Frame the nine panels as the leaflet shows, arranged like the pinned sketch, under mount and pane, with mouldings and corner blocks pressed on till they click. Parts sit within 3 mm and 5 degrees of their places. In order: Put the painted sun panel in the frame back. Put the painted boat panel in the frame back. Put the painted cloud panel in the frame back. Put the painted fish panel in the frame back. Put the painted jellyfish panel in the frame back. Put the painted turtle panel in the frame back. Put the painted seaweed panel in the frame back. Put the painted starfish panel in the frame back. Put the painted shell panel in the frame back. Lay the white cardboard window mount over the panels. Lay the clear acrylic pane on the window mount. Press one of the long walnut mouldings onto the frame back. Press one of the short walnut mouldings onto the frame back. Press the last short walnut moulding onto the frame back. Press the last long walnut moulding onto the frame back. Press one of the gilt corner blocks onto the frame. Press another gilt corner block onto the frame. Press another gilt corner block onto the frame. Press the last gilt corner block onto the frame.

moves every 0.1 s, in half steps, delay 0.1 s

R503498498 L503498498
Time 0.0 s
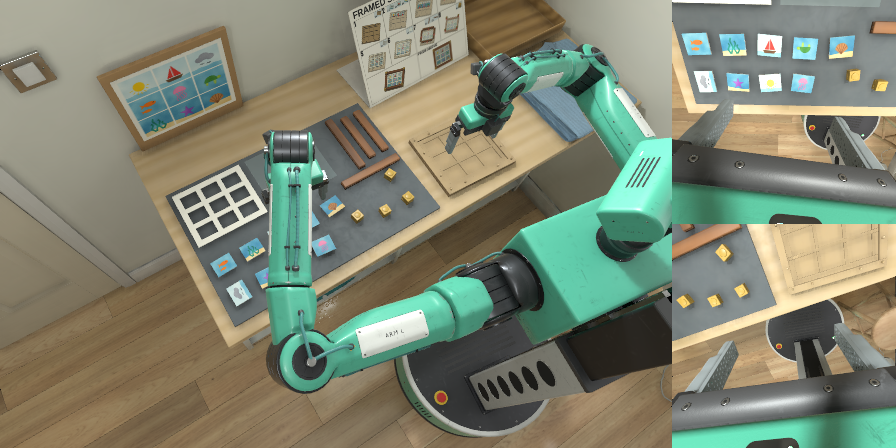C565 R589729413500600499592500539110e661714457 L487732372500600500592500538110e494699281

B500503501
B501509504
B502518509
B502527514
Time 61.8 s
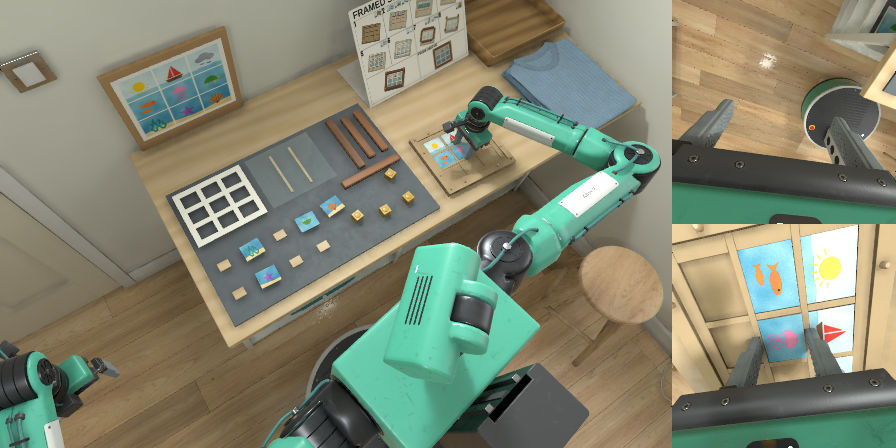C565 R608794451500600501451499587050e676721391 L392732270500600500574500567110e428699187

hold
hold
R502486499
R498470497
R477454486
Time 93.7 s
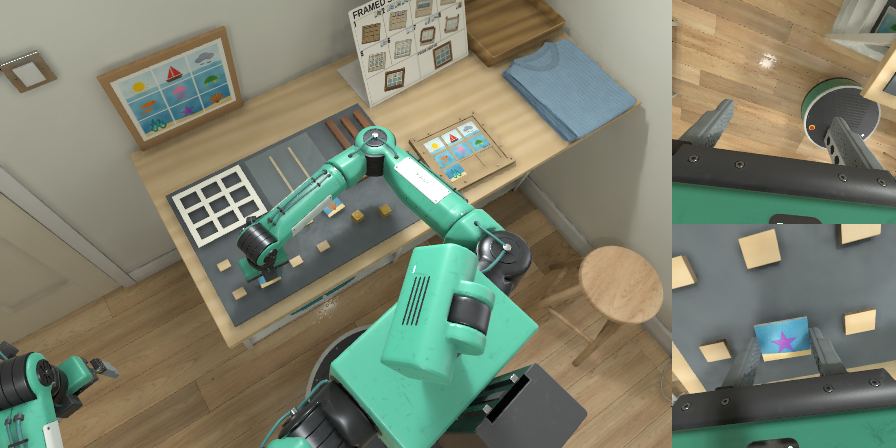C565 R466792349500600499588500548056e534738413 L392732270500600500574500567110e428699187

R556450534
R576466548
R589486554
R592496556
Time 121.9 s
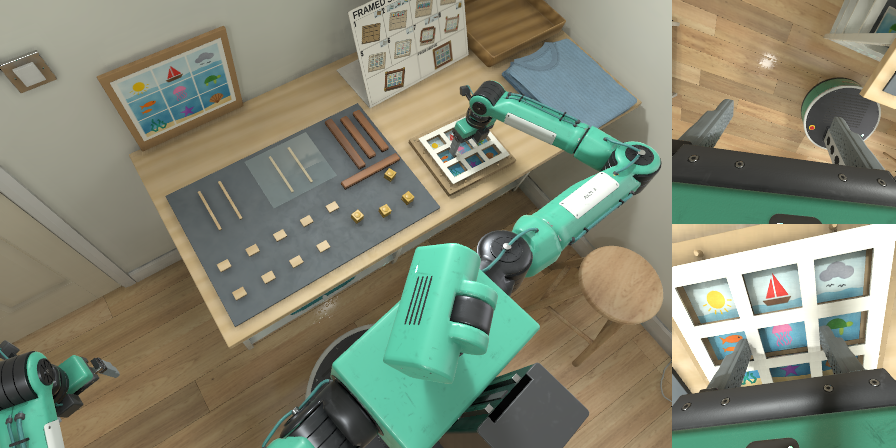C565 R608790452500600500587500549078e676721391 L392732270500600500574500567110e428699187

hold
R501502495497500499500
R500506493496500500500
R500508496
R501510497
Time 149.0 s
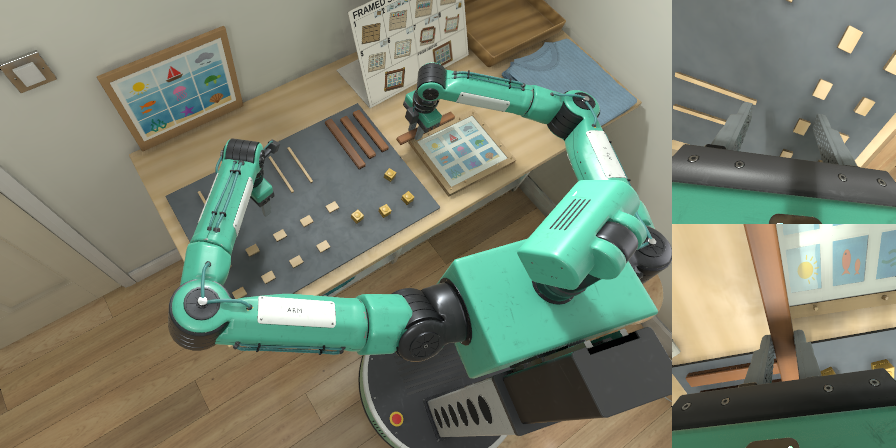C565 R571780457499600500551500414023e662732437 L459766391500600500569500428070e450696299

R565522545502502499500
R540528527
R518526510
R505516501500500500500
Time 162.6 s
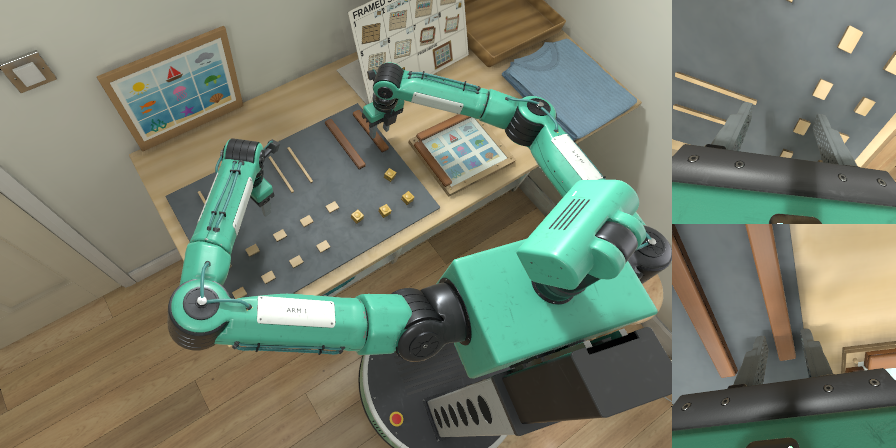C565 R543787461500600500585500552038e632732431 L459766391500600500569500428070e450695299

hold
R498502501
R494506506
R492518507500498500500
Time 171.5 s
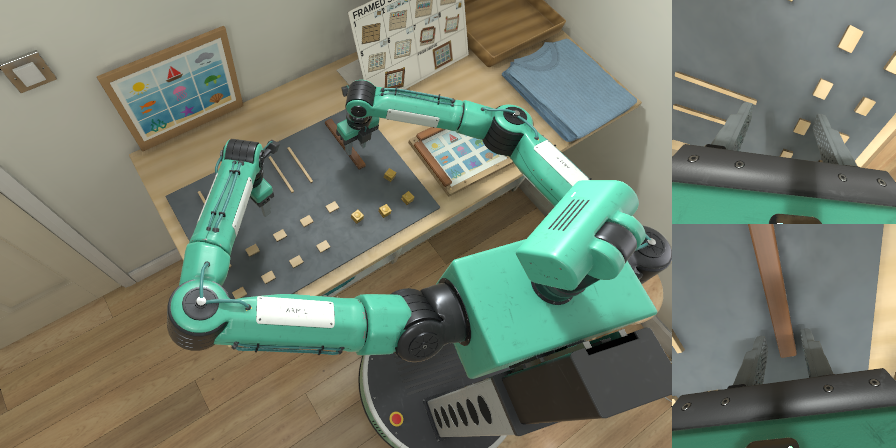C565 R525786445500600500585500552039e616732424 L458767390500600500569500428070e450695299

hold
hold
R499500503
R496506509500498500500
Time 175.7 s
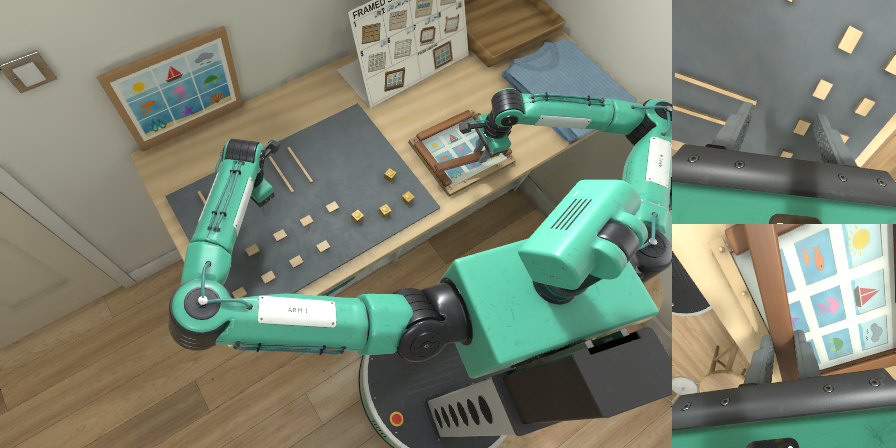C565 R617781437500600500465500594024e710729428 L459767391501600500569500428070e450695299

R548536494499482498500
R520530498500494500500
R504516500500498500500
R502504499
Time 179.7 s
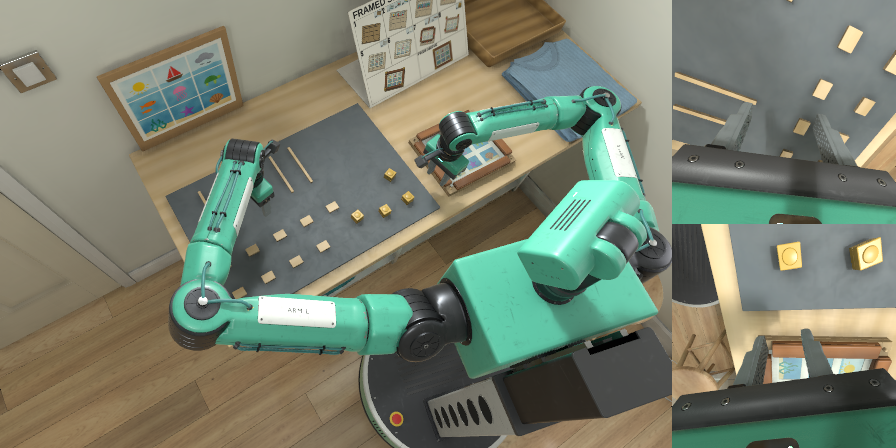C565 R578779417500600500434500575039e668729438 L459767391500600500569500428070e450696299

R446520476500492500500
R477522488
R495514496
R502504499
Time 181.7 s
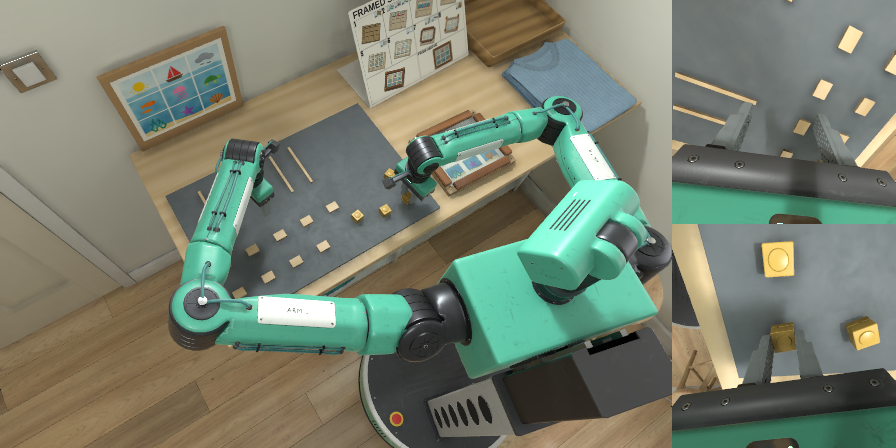C565 R563791409500600500437499578025e652736436 L459766391500600500569500428070e450695299

hold
hold
R502488499500500500490
R504474500
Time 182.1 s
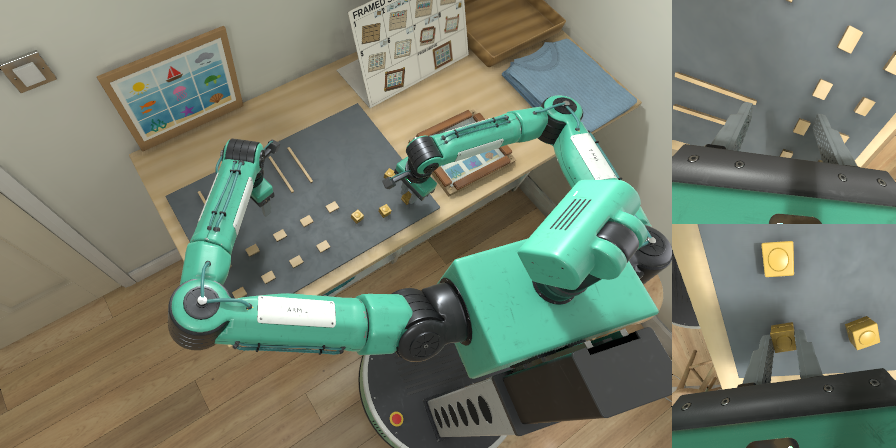C565 R563791409500600500437500578025e652736436 L459767391500600500569500428070e450695299

R517456501500502500500
R536444506500506500500
R561454512500508500500
R580472517500510500500
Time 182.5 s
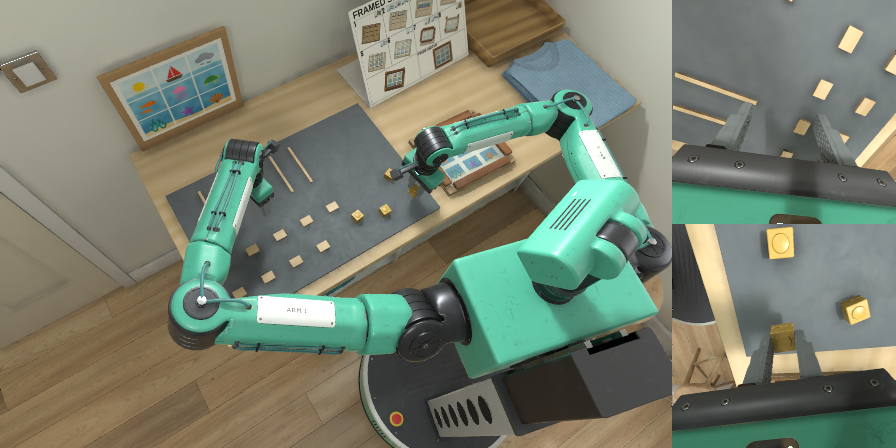C565 R568781410499600501440499580025e655732437 L459767391501600500569500428070e450695299

R590488521500512500500e588490503
R590500521499514498500
R582510516499512498500
R569518514500510500500
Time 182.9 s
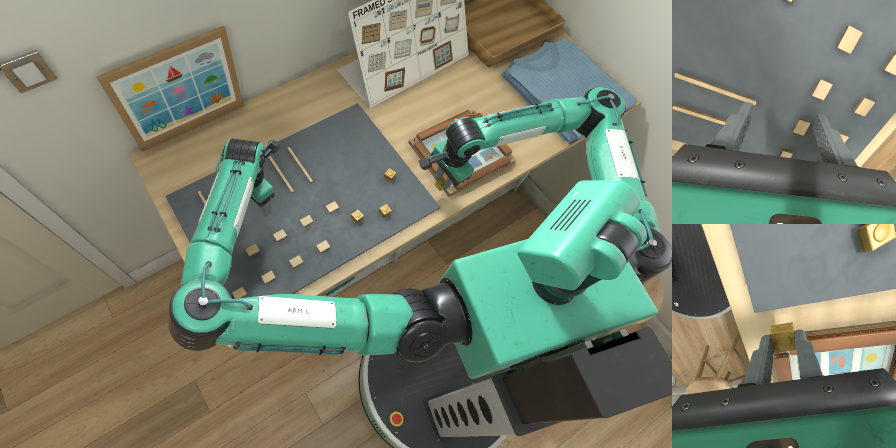C565 R587780414500600500448500585025e675730437 L459766391500600500569500428070e450696299

R543524509500506500500
R518522503
R504512500
hold
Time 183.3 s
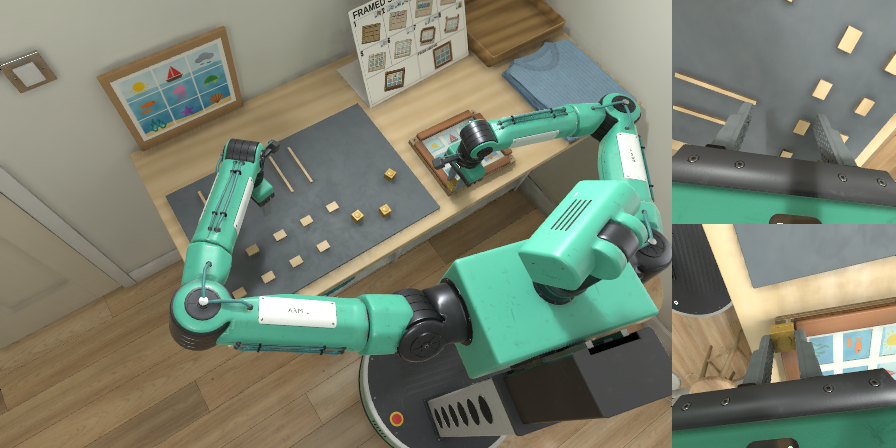C565 R595785416500600500451500587025e685733436 L459766391500600500569500428070e450696299

hold
hold
R503504501
R503510501
R503510501498502501500
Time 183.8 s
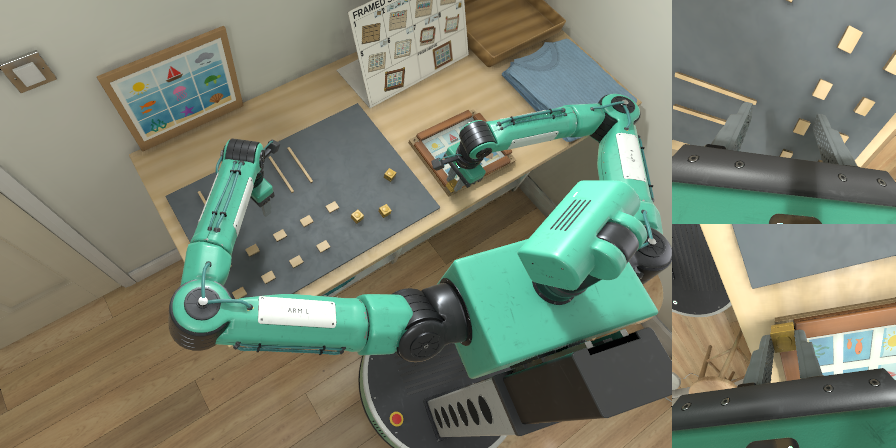C565 R595786416500600500450500587025e685733436 L459767391500600500569500428070e450696299

R504508502
R503510501500500500500
R502512499
R501514497
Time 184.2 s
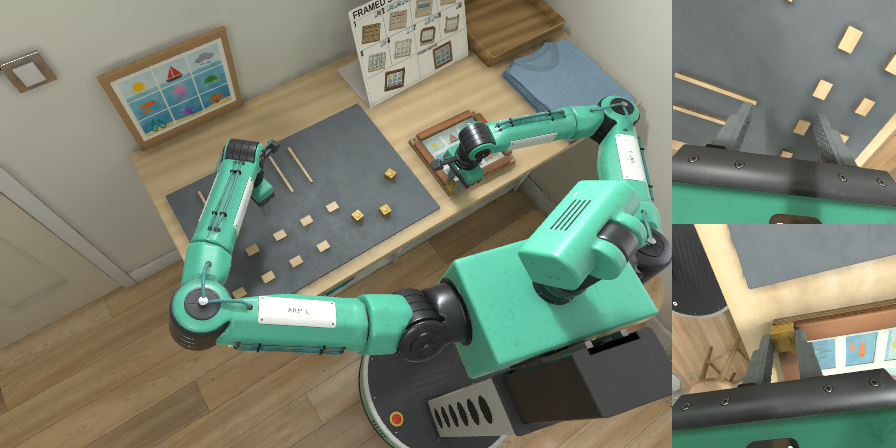C565 R595788417500600500451500587025e686735435 L459766391500600500569500428070e450696299

R502516499
R502514499
hold
hold
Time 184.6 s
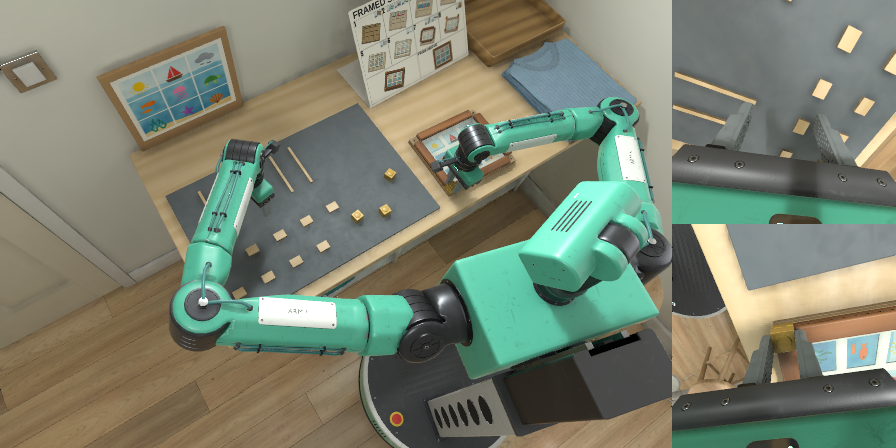C565 R595789417500600500451500587025e686735435 L459766390500600500569500428070e450696299

hold
R502508499
R502504499500500500515
R502502499500500500509
hold
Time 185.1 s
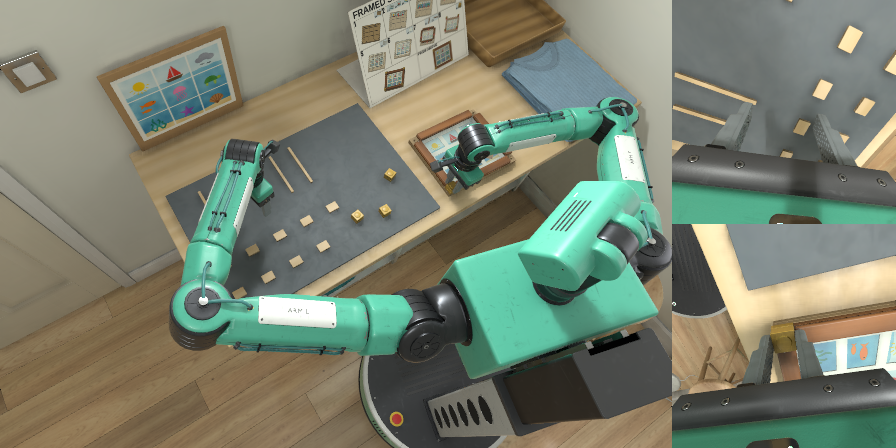C565 R595789417500600500451500587037e686735435 L459767391500600500569500428070e450696299

hold
hold
hold
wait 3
R502484499
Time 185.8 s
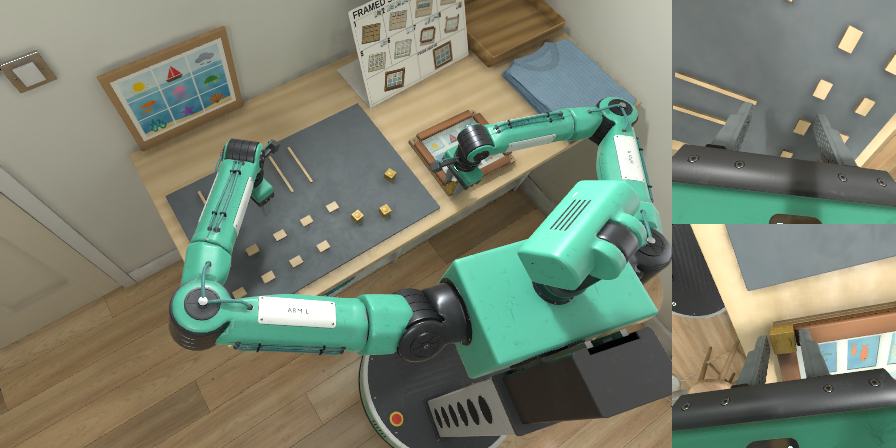C565 R595790417500600500451500587034e686736435 L459766391500600500569500428070e450696299

R498468497
R474456488
R450454479500498500503e439474511
R427466472e413476511
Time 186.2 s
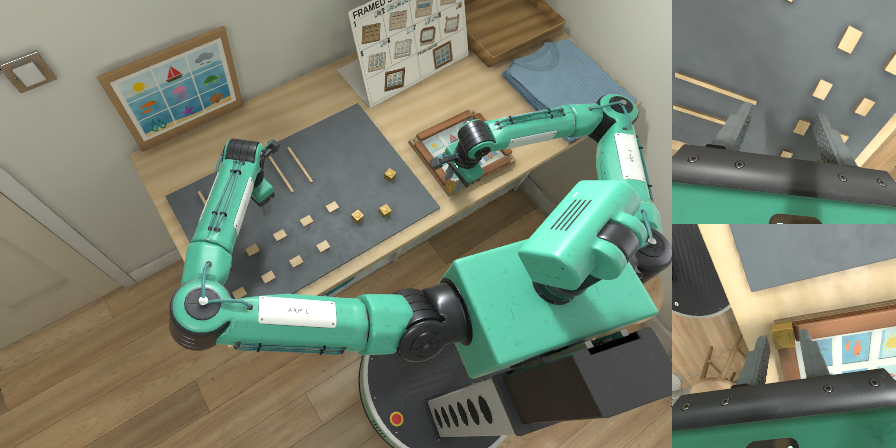C565 R592784416500600500451500587034e683733436 L459766391500600500569500428070e450696299

R411484465500498500500
R406494464501496502500
R407496465
R408500464500498500500
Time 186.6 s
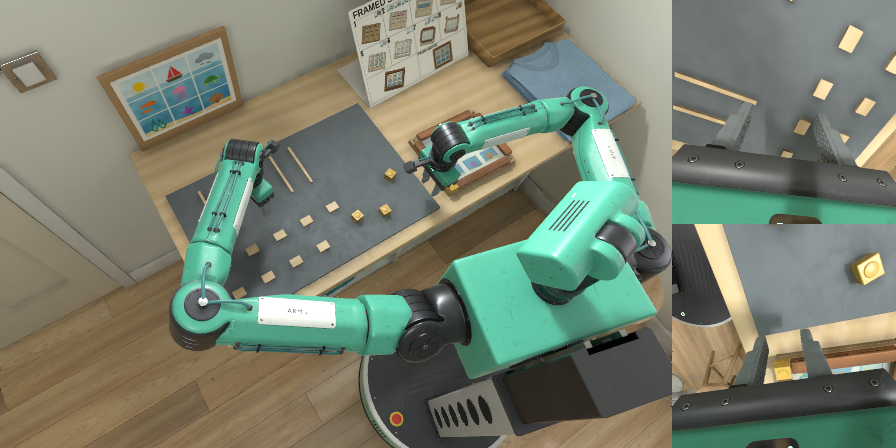C565 R573779409500600500449500586037e661730438 L458767391500600500569500428070e450696299

R407502463500496500500
R411506465
R423514469501498502500
R452520482
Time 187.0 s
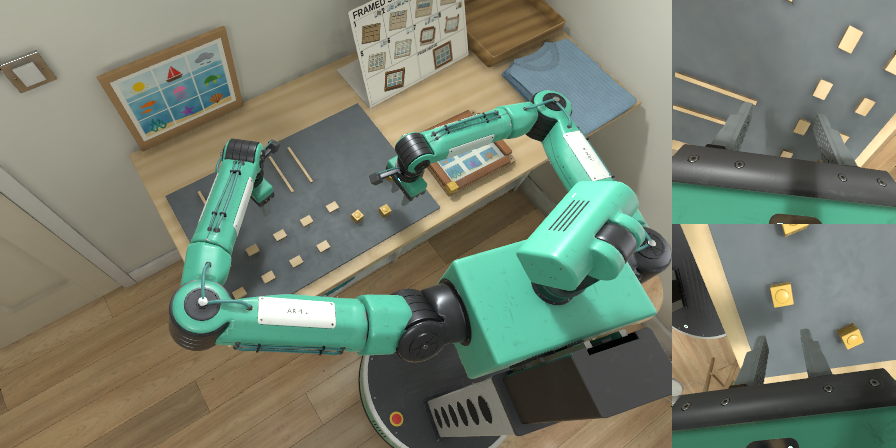C565 R552780401501600500447500585037e639730434 L459767391500600500569500428070e450696299

R479522492e481506493
R496514498
hold
hold
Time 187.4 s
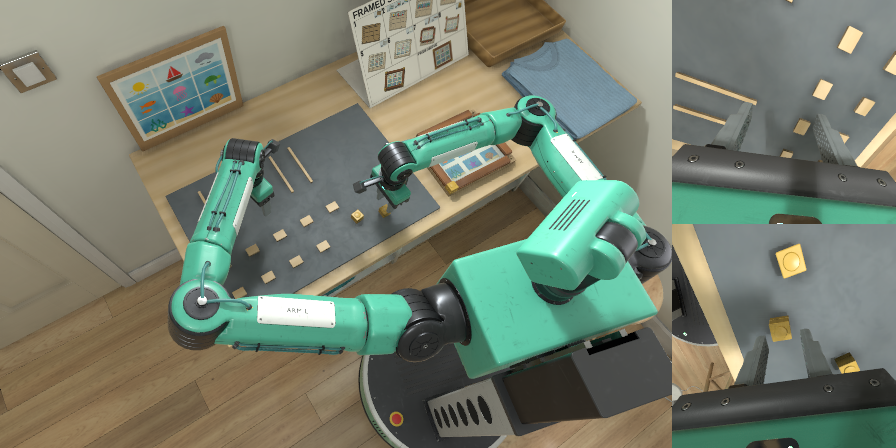C565 R545784399500600500447500585037e632731431 L459766391500600500569500428070e450695299

hold
R505508497
R508520493
R508526493
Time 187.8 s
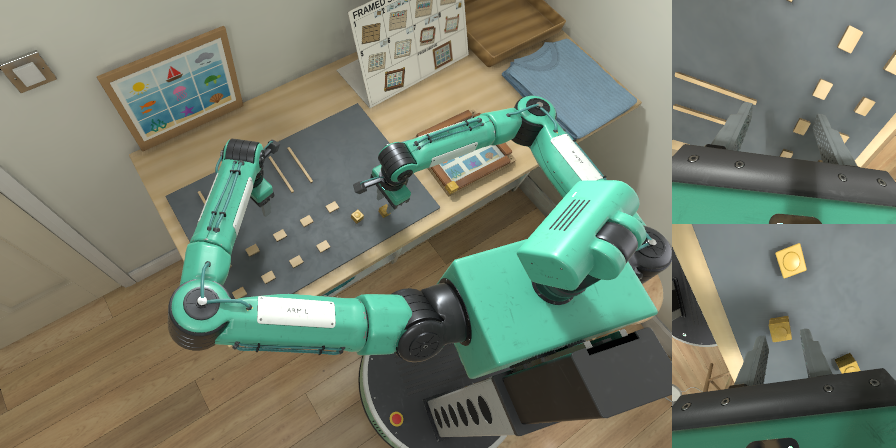C565 R545785399500600500447500585037e632732432 L459767390500600500569500428070e450695299

R505524497498502501500
R502518499
R502512499
hold
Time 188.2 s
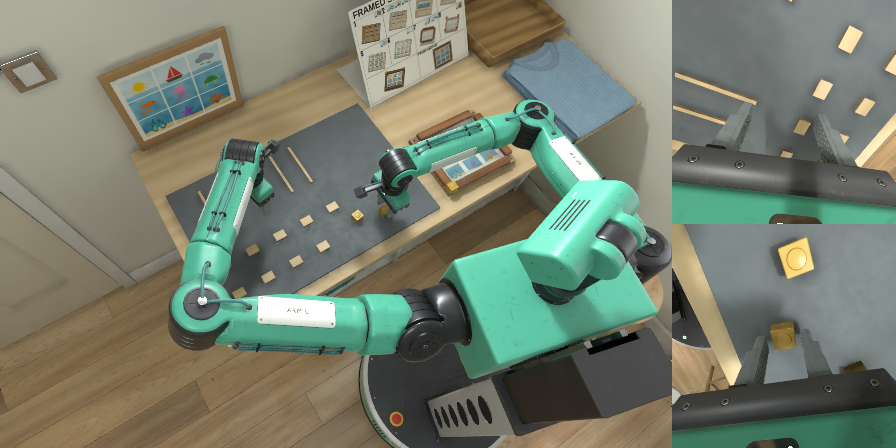C565 R545790398500600500448500585037e633735431 L459767391500600500569500428070e450695299

hold
R502498499500500500480
hold
hold
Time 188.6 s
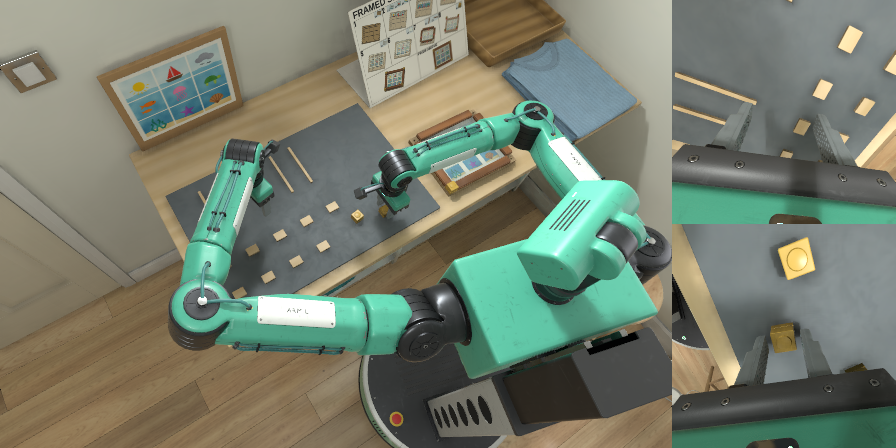C565 R545791398500600500448500585036e633736431 L459767391500600500569500428070e450695299

hold
hold
hold
R503484498
R507468500
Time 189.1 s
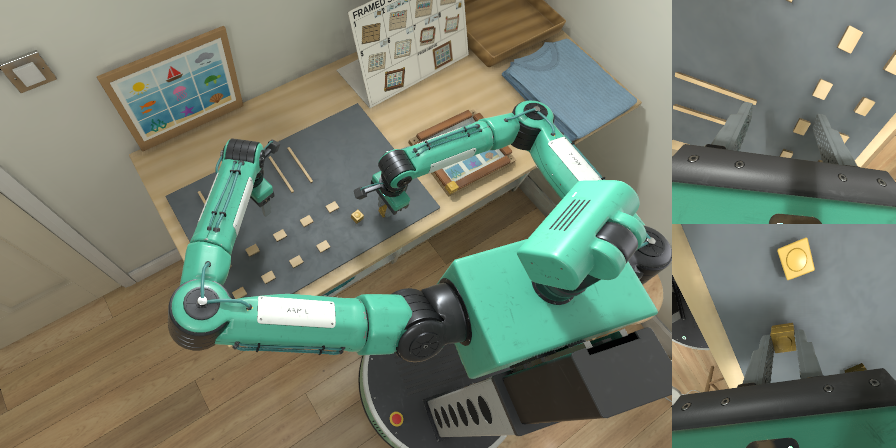C565 R545791398500600500448500585025e632736431 L459767391500600500569500428070e450695299

R525452511
R546442521
R570456530
R587478539
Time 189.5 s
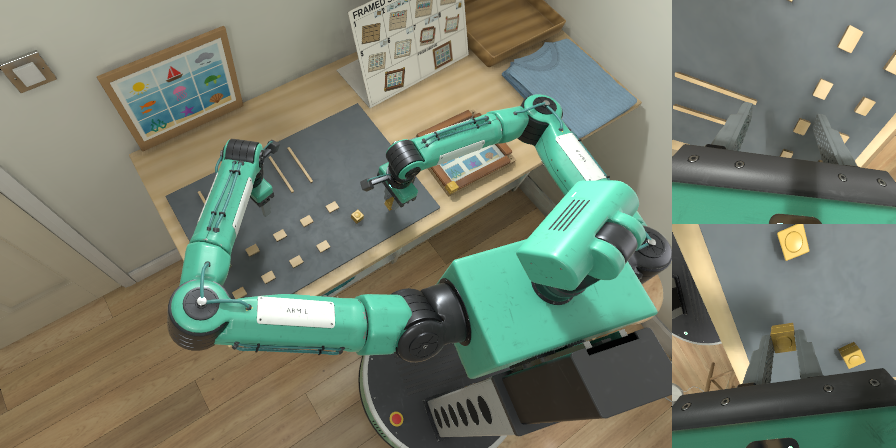C565 R550782401499600500447500585025e638731434 L459767390501600500569500428070e450695299

R593492542e598494520
R594498544500502500500e599496513
R594498544e600496507
R593500542e602500502
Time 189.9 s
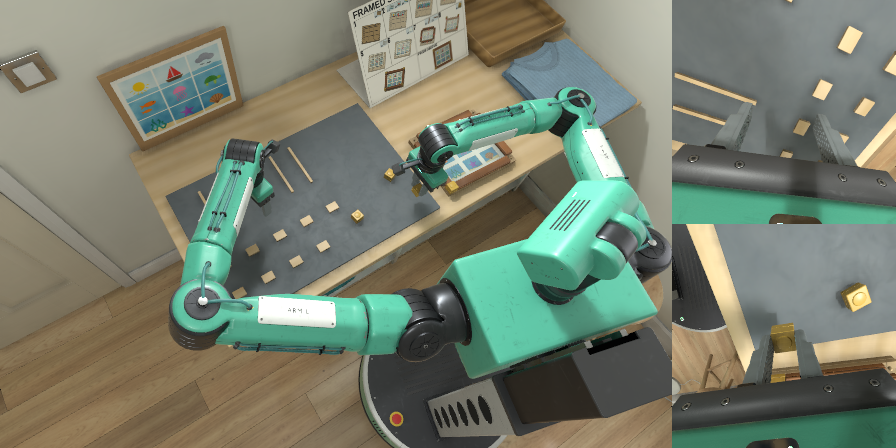C565 R570779410499600500448500585025e659730438 L459766391500600500569500428070e450695299

R593500542
R594498544501502497500
R596500543
R593500542
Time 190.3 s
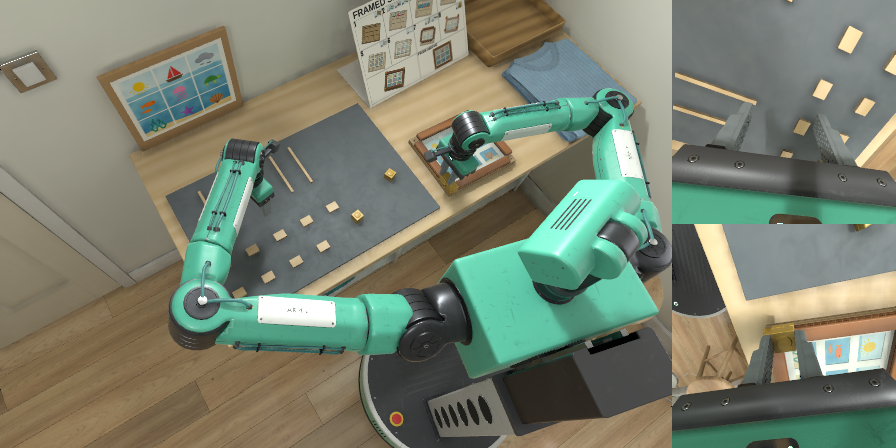C565 R591779419499600500449500586025e682730436 L459766391500600500569500428070e450695299

R593498542
R594498544500502500500
R594500544e592490463
R593500542
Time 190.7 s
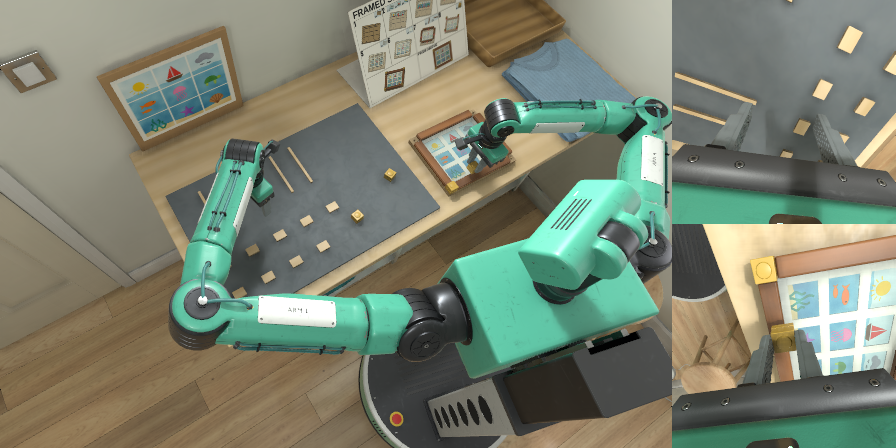C565 R612779429500600500449500586025e705730430 L459767391500600500569500428070e450695299

R593498542
R593500542500502500500
R589508540
R577518535
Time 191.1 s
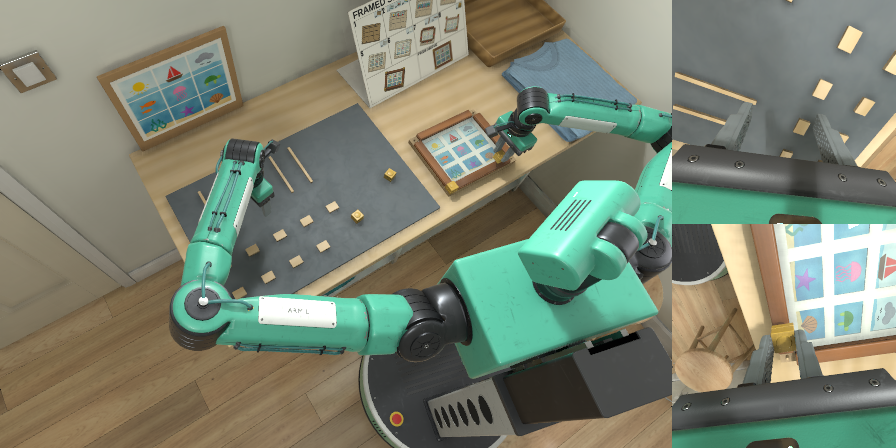C565 R632780439499600500450500587025e724729420 L459766391500600500569500428070e450696299

R548524522
R521524508
R508514502
hold
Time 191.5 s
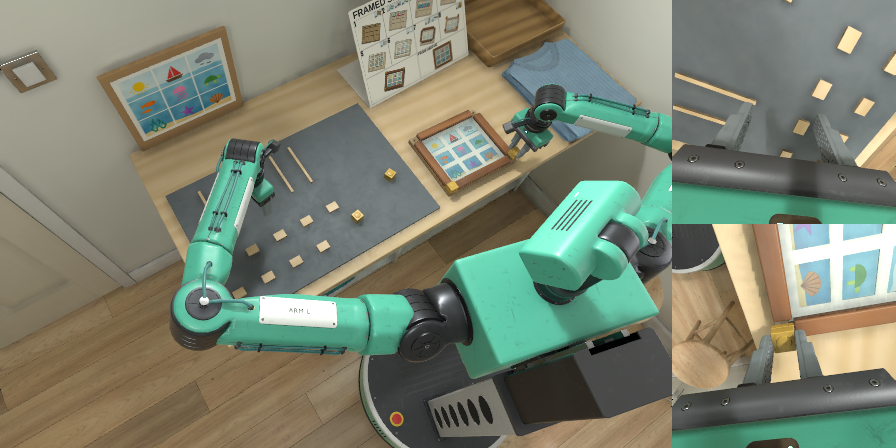C565 R644785444499600500450500587025e732730413 L459766391500600500569500428070e450696299

hold
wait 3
R499498498
hold
hold
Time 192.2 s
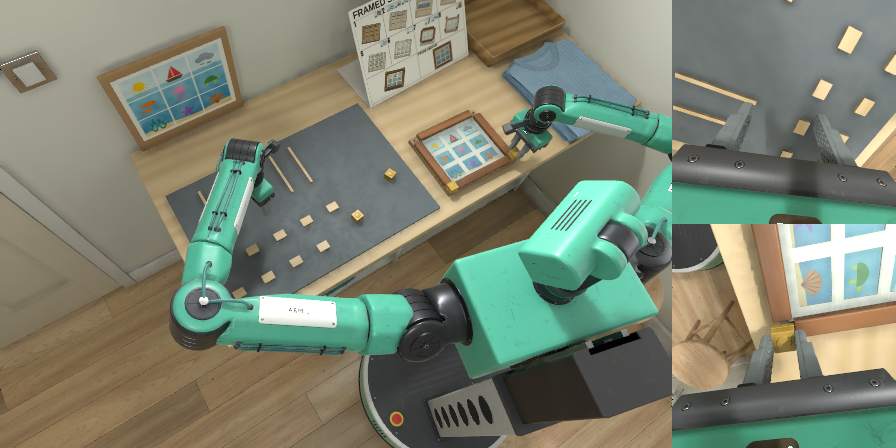C565 R644785444499600500450500587025e732730413 L459766391500600500569500428070e450696299

hold
R499504498
R499508498500502500500
R499508498
R499508498500500500500
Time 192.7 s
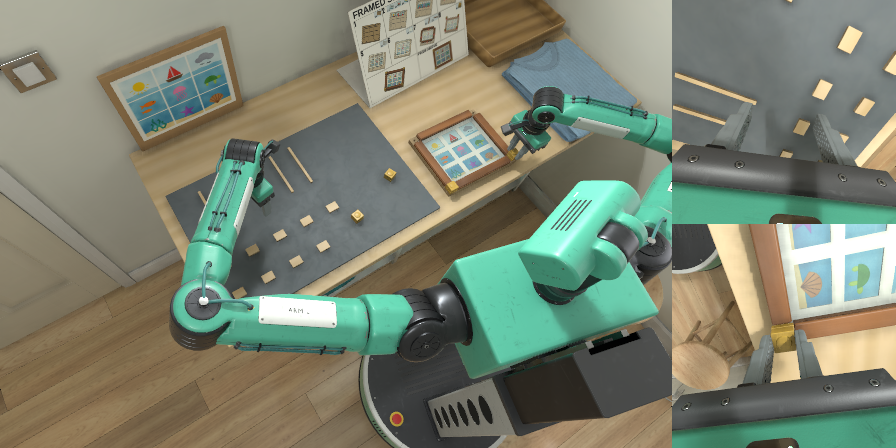C565 R643786444500600500451500587025e732731413 L459766391500600500569500428070e450696299

R499510498
R499512498
R499516498e497502502
R499518498e497502502
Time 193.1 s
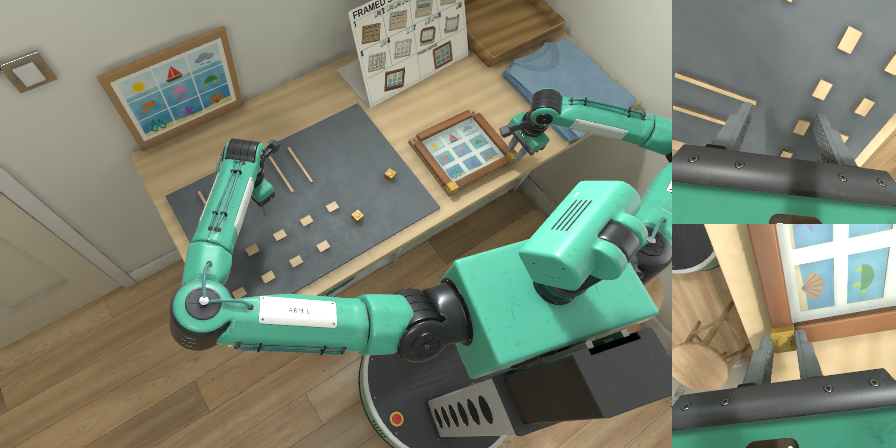C565 R643789444500600500451500587025e731732413 L459766391500600500569500428070e450696299

R499514498e498502501
hold
hold
hold
R500508500
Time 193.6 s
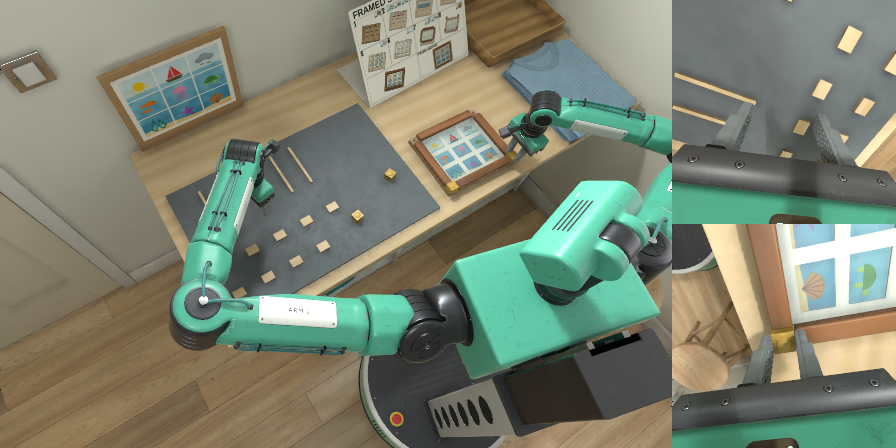C565 R643789444500600500451500587025e731731414 L459766390500600500569500428070e450695299

R500504500500500500514
R500502500500500500509
hold
hold
hold
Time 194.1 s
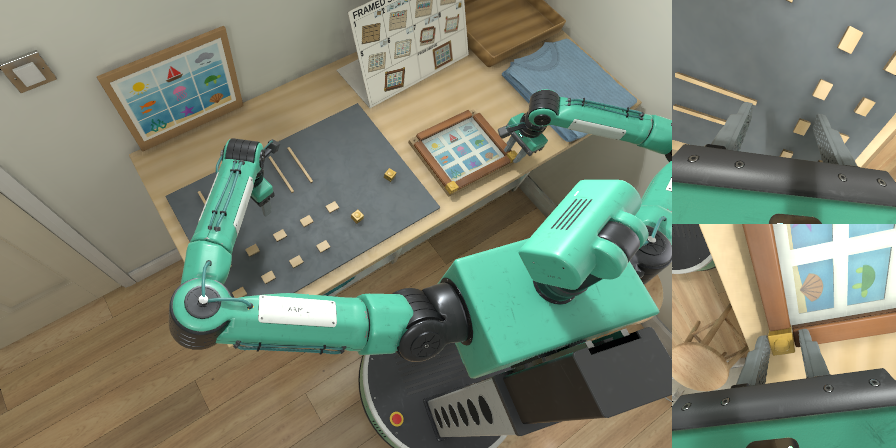C565 R643790444500600499451501587034e731731414 L459767391500600500569500428070e450695299

hold
R501498497
hold
hold
R502484499
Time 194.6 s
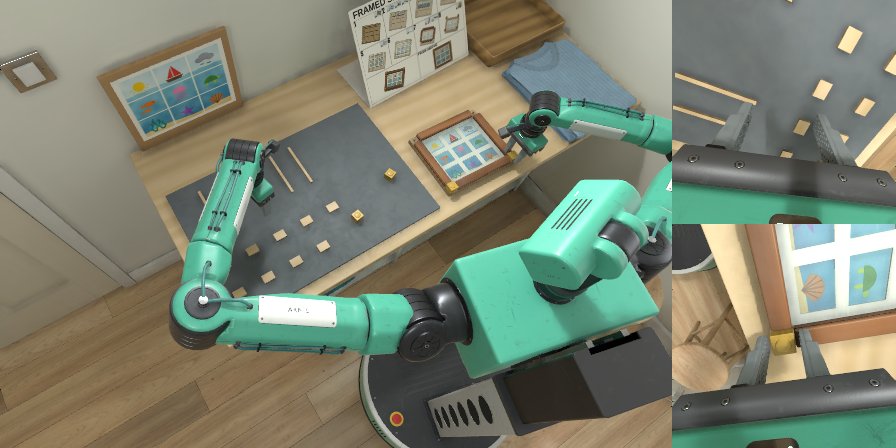C565 R643790444500600499451500587034e731731414 L459766391500600500569500428070e450695299

R495466496
R472454484500498500500
R445452475
R423466465500496500500
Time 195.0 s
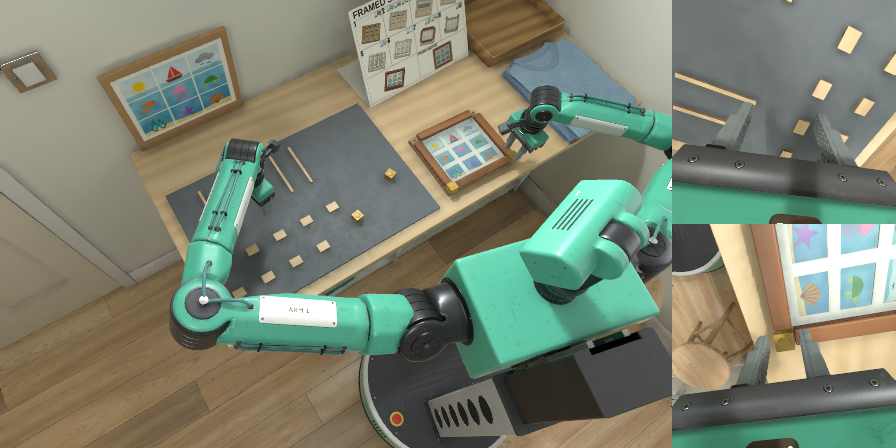C565 R639782442500600499450500587034e729729415 L459766390500600500569500428070e450695299

R407484458500494500503e422496552
R403496456500496500500e410496552
R403498456501496502500
R403498456501494502500
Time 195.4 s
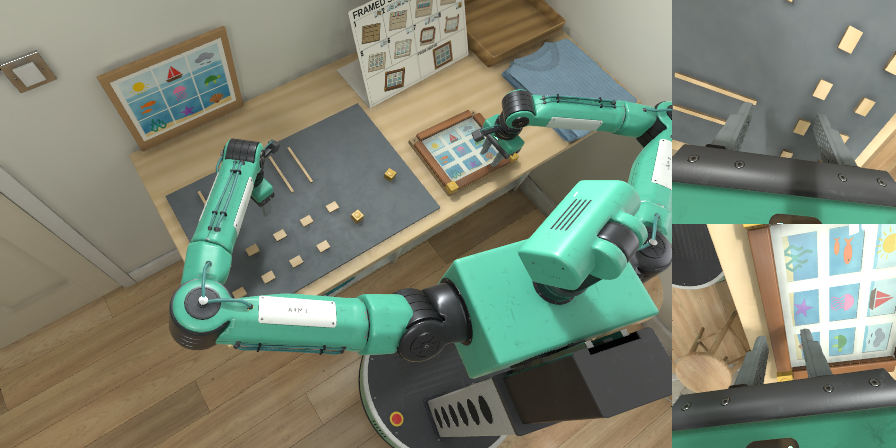C565 R618779433500600500448500585037e713728426 L459767391500600500569500428070e450696299

R403500456
R403500456500496500500
R406498456500494500500
R406498456e396500518
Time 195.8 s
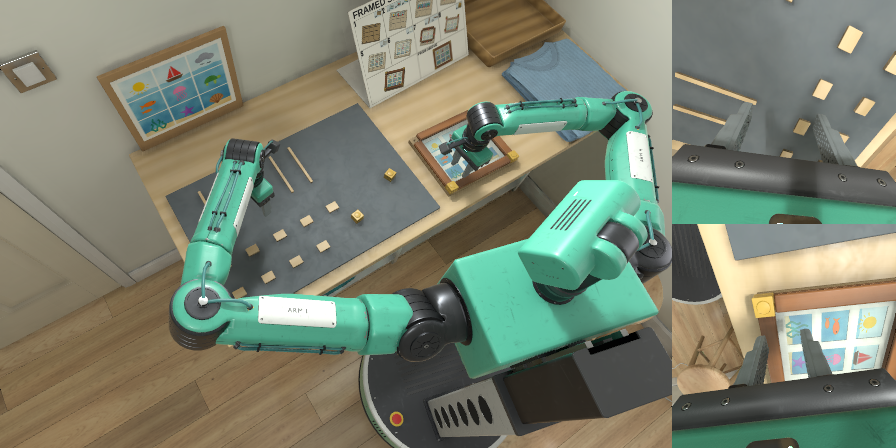C565 R596779424501600500444500583037e690729435 L459767391500600500569500428070e450696299

R406498456499496503500e397498511
R404498457501494502500e391500505
R403498456501494502500e390500499
R403498456
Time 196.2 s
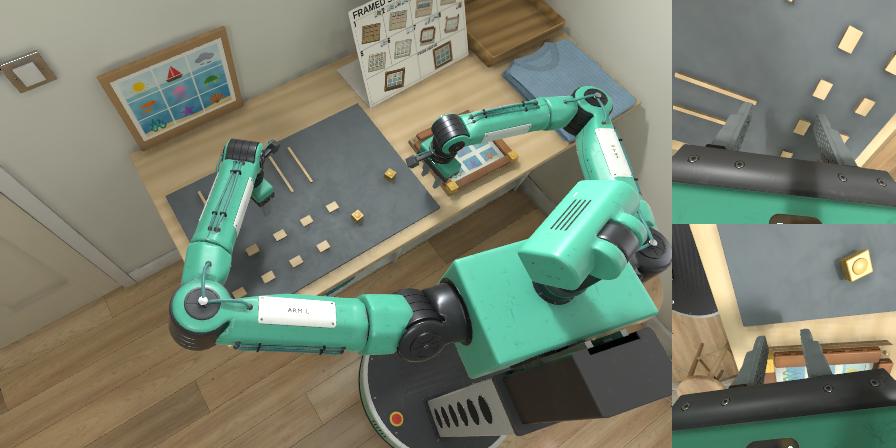C565 R574779415501600500441500581037e666729438 L459767390500600500569500428070e450696299

R406496456499496503500
R408498455500494500500
R406498456500494500500
R403500456501494502500
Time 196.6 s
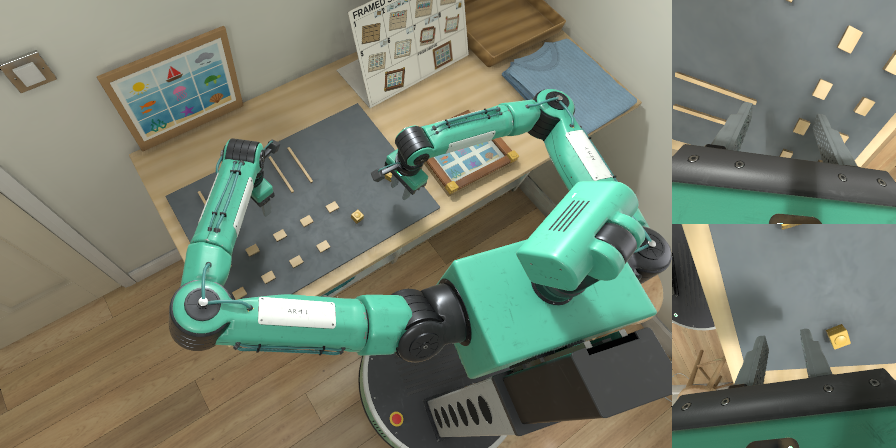C565 R552779405501600500438501579037e642729435 L459766391500600500569500428070e450696299

R406500456e402496461
R410506459501496502500e409498457
R420514464499496503500e424504459
R451524476e450510472
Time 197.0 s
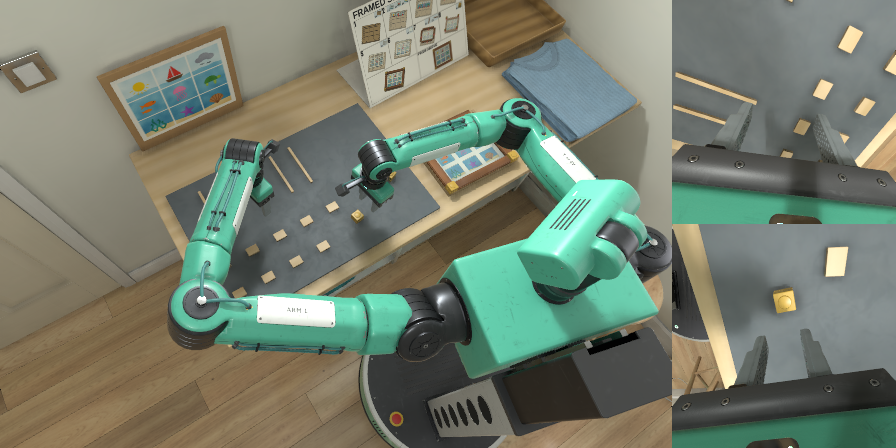C565 R530780396501600500435500576037e620728427 L459766391500600500569500428070e450695299

R478524490501498502500e480516486
R495514499
R502504499
hold
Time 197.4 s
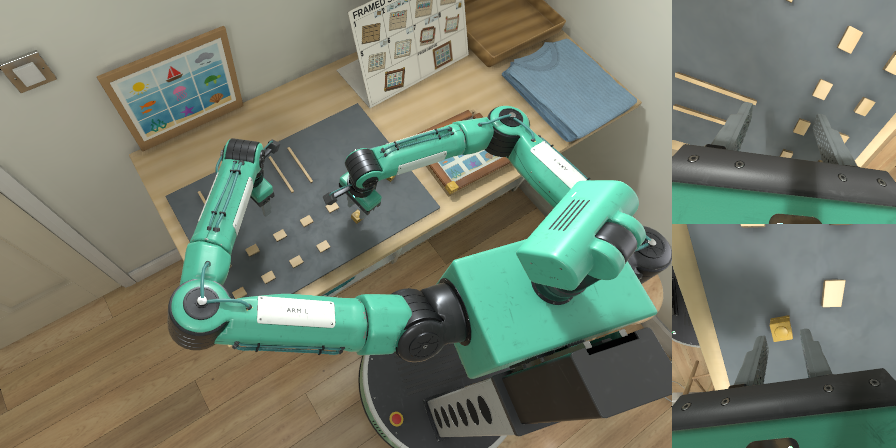C565 R525784394500600500435500576037e613731423 L459766391500600500569500428070e450695299

hold
hold
hold
R504498500
hold
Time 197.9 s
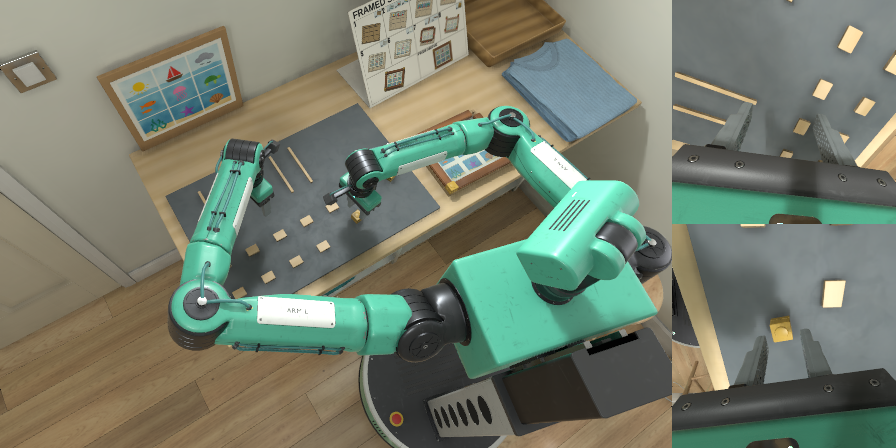C565 R525784394500600500435500576037e614731423 L459767391500600500569500428070e450695299

R504498500
hold
hold
hold
R503508498
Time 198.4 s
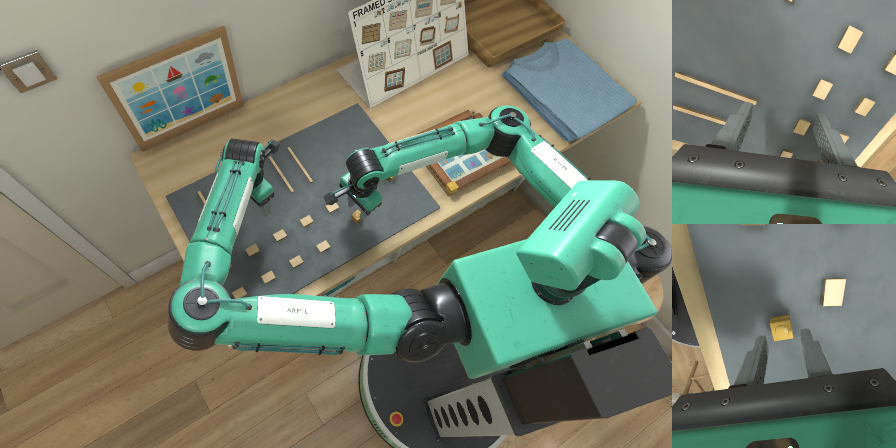C565 R525784394500600500435500576037e614731423 L459767391500600500569500428070e450695299

R505518497
R505524497
R503522498
R503518498
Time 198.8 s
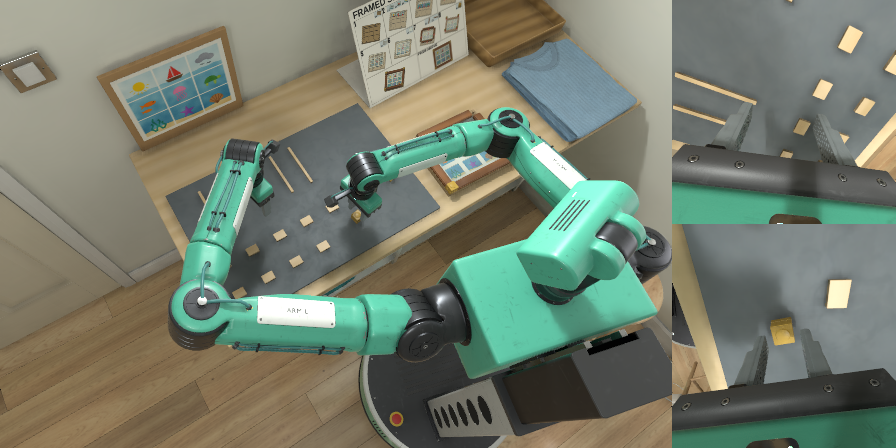C565 R526788394500600500435500576037e614733423 L459767391500600500569500428070e450695299

R502512499
hold
hold
R503498498500500500480
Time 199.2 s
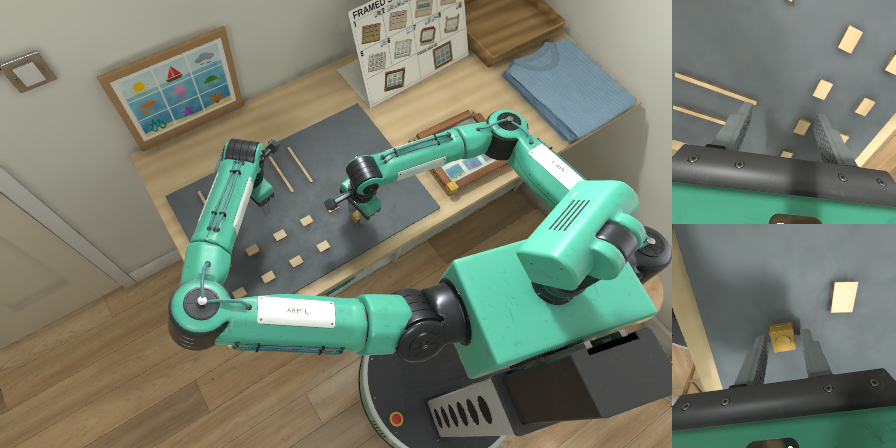C565 R526791394500600500435500576037e614735423 L459767391500600500569500428070e450695299

hold
hold
hold
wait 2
R502482499500500500490
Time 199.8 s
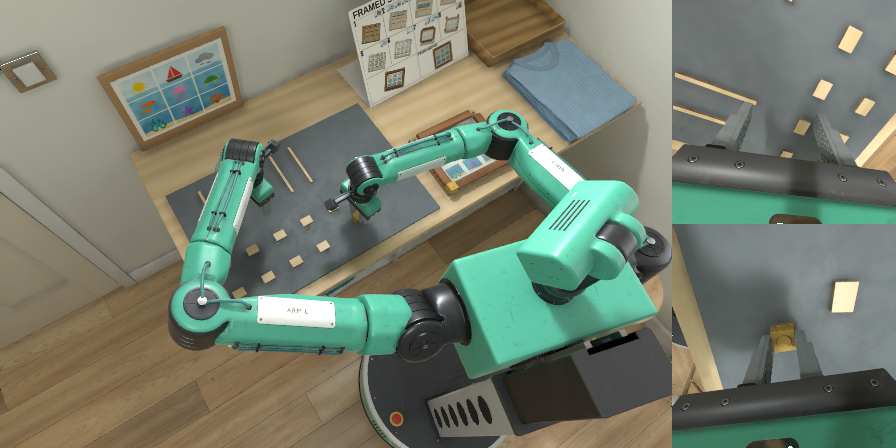C565 R526791394500600500435500576025e614735423 L459767391500600500569500428070e450695299

R505464504
R518448522500502500500
R533440543500504500500
R548458564500506500500
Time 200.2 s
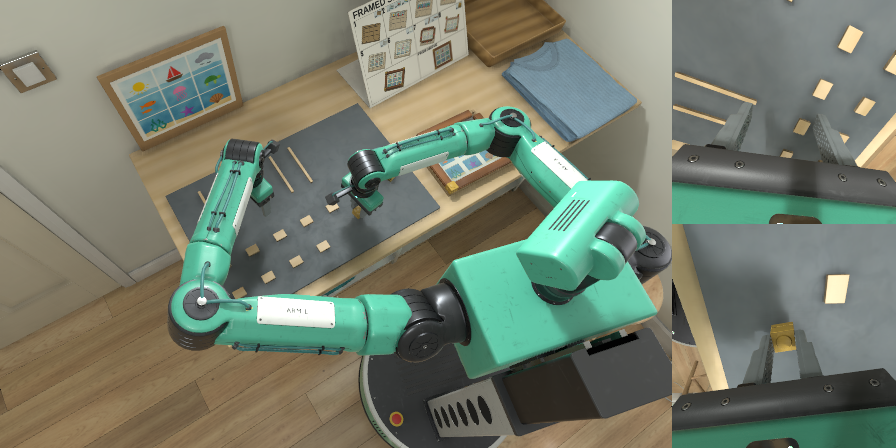C565 R527785396500600500435500576025e616731424 L459767390500600500569500428070e450695299

R559480581500508500500e565486533
R562492587500508500500e570492530 Le500496504
R562496587500508500500e565498526
R562498587500508500500e570500523
